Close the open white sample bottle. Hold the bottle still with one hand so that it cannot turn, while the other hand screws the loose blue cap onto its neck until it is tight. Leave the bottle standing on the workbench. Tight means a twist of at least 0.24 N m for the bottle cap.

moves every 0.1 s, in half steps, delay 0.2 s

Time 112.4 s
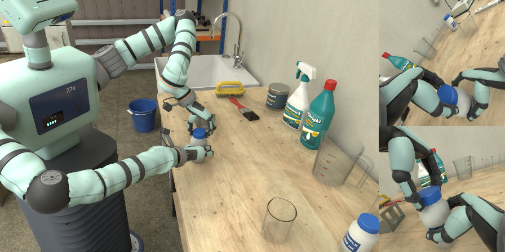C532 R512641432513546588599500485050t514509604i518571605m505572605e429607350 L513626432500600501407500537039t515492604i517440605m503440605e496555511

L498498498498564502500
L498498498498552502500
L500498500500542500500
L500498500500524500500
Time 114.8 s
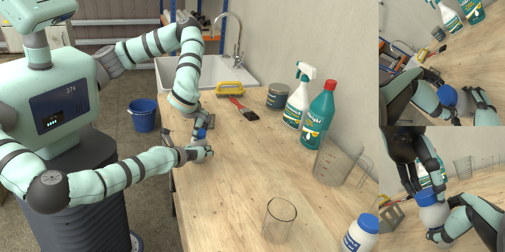C532 R512641432513546588599500486050t514509604i518571605m505572605e429606350 L513626434501600500455501411053t511494604i517429605m504429606e501555480

L496498502t502498501i500505500m500505500
Lt501499500
L498498500500502500500i500505500m500505500
L498498500500504500500t501500500i500505500m500506500
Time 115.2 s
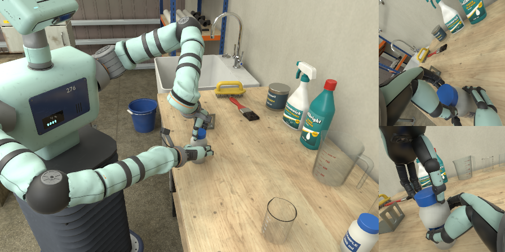C532 R512641432513546588599500486050t514509604i518571605m505572605e429606350 L513626434500600501455501411049t512494605i517432605m504432606e501554480

L498496500500510500500i500505500m500506500
L498496500500520500500i500505500m500506500
L500498500500540500500t500499500i500506500m500506500
L500498498500556500500i500501500m500501500
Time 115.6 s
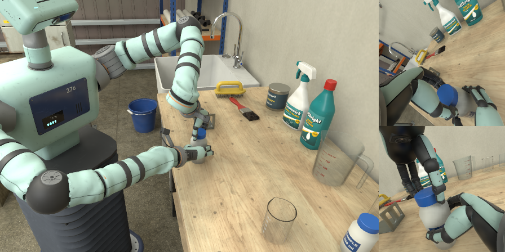C532 R512641432513546588599500486050t514509604i518571605m505572605e429607350 L513626434500600500447501415044t513495604i517437605m504439606e501554481

L500498498500562500500t500487499i500506498m500503498
L500498498500564500500t500475497i500513496m500507497
L500496498500564500500t501467493i500518494m500510496
L500496498500564500500t501468494
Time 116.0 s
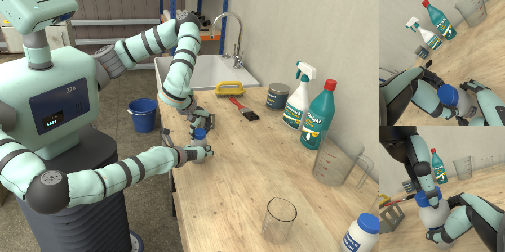C532 R512641432513546588599500485050t514509604i518571605m505572605e429607350 L513626433500600500415501447041t514494604i518440605m503440605e500552488

L500496498500564500500t501467493i499519495m501511497
L500496498500564500500
L498496498500564500500
L498498498500564500500
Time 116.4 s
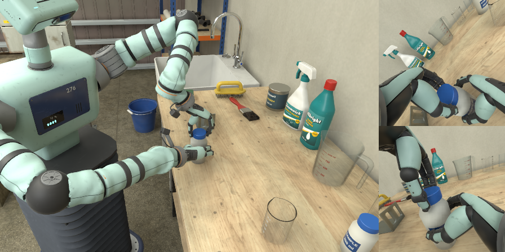C532 R512641432513546588599500485050t514509604i518571605m505572605e429607350 L514626433500600501400501494040t514493604i518440605m503441605e498553499

L498498496500564502500
Rt498531493 L498498498500564502500
L498498498498564500500
L498498496498564500500t497468493i500520494
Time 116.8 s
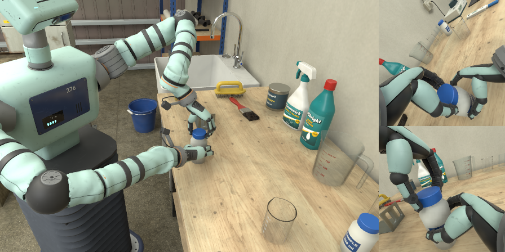C532 R512641432513546588599500485050t514509604i518571605m504572605e429607350 L513626432500600501409500542040t516492605i517440605m503441606e496556512

L498498496500566502500
L496498496500566502500
L494498498500566500500t492468492
L494498498500562500500
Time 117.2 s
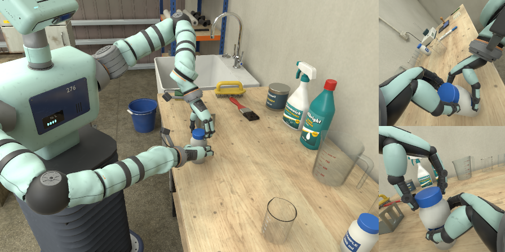C532 R512641432514547587599499485050t514508604i518570605m504572605e428607350 L513626432500600501439499579039t519492605i518439605m503442605e492559520

Ri500482498m500489499 L494498498500540500500t489469492i499521493
hold
R496496500500500500500 L498496500500496500500t487470493i500523493
hold
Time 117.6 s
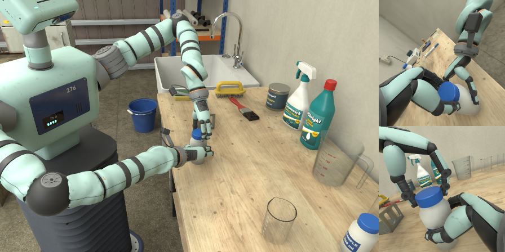C532 R512641432514546587599500484050t515508605i518569605m504571605e428608350 L513626432501600500463500593038t521490604i516438605m503442605e492560522

Lt486470492
L494498500
Lt486470492
Rt497523496i500487499m500493499 L494498500502502500500t493478496i501516496m501507497
Rt499507500i500496500m500498500 L496498498502492500500t497494499i500505499m500502499
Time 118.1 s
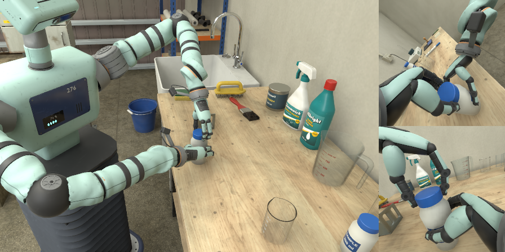C532 R513641432516547587598500482050t515508605i518570605m504571605e428609350 L514626432501600500460501592038t519491605i516438606m503442605e491560522

R494498500t500499500i500501500m500501500 L496498498500484500500t500501500i500499500m500499500
Rt500499500i500501500m500501500 L496498500500488500500t500501500i500499500m500499500
Rt500499500i500502500m500502500 L496494500502494500500t500501500i500498500m500498500
Rt500498500i500502500m500502500 L496482500t500502500i500498500m500498500
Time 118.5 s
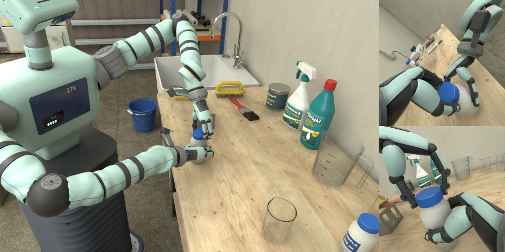C532 R512641432515547587599500483053t515506605i518571605m504572605e428609350 L514626431501600499453501588042t520493604i516437606m502440605e492560522

R496496498t499493499i500506500m500506500 L500468500t498504500i500494500m500492500
R493490488t499490499i500511500m500511500 L506452504498500498500t496508500i500489500m501486500
R491482474t498488499i500514499m499515500 L514442509494500492500t495511500i501485500m501483500
R488474459t499490499i500511499 L529440519489500484500t495510500i501487500m501484500
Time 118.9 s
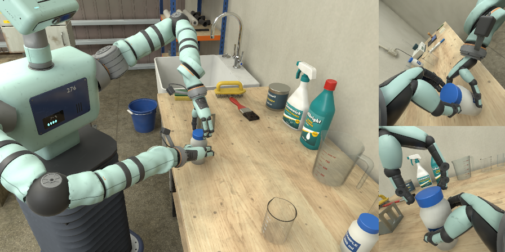C532 R512641431514546587599500484062t515502604i518575605m504576605e428607349 L514621432501600500451500587049t519496604i516432606m502435606e490558523

R487470447t499493499 L541444526485500477500t497504500
R487464439 L551456530483500475500t498500500
R485462433t500499500 L556470531485500475500
R485460431 L551480528487500479500
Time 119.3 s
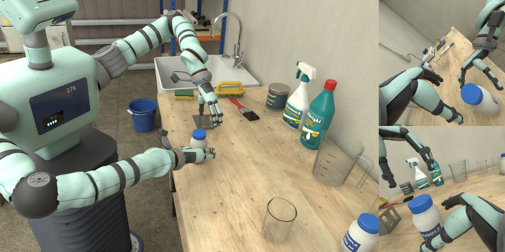C532 R510636422514546587599500484081t513490603i518589604m503589605e425598341 L522609436514599491452515587076t514506605i517417606m503417606e484560532

R485462435 L539488520489500484500
R487468445 L519492511494500490500
R490474456 L502496504
R491484478
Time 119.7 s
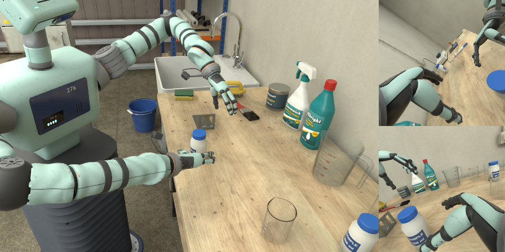C532 R508628407515546587599500484081t513489603i518589604m503590605e421580335 L533606441527594482456529585075t513505605i517417606m504417606e481562536

hold
hold
hold
hold
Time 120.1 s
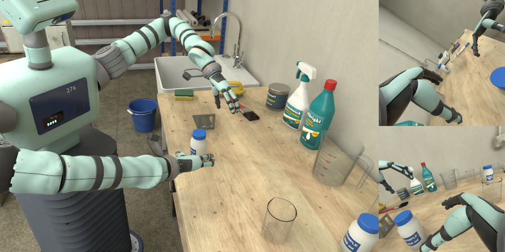C532 R507625402514546587599500484081t513489603i518589604m503590605e420576335 L534606441528594481456530585075t513505605i517417606m504417606e481562536

hold
L496496498
R494498500
L496496498
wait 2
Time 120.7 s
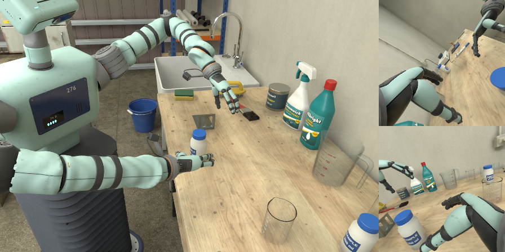C532 R507625403514546587599500484081t513489603i518589604m503590605e420576335 L533606441528594481456530585075t513505605i517417606m504417606e481562536

hold
hold
hold
hold
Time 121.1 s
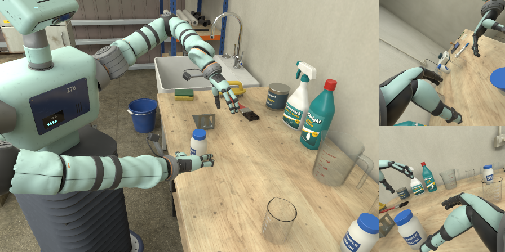C532 R507625403514546587599500484081t513489603i518589604m503590605e420576335 L533606441528594481456530585075t513505605i517417606m504417606e481562536

hold
hold
hold
hold
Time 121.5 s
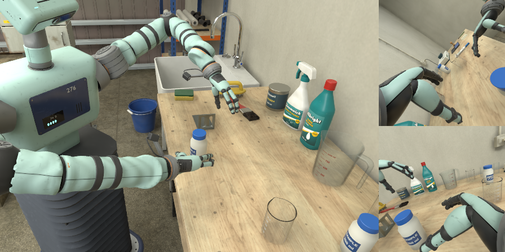C532 R507625403514546587599500484081t513489603i518589604m503590605e420576335 L533606441528594481456530585075t513505605i517417606m504417606e481562536

done
